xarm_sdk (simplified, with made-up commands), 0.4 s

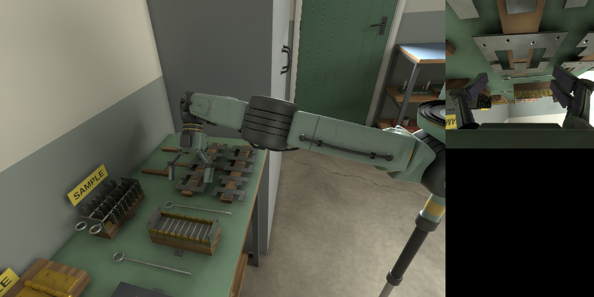R 815 -14 886, -6 63 -77, -100 0 8, 113. Base. Camera 517 494 1356, 28 -80 -54, -96 -28 -9
arm.set_servo_cartesian([814.5, -14.3, 885.9, 174.3, 38.9, -93.9])
arm.set_gripper_position(800)
base.move(0.0, 0.0, 0.0)

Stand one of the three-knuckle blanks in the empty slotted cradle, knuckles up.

arm.set_servo_cartesian([812.1, -13.9, 870.7, 173.6, 38.5, -94.7])
arm.set_gripper_position(616)
base.move(0.1, 0.1, 0.0)
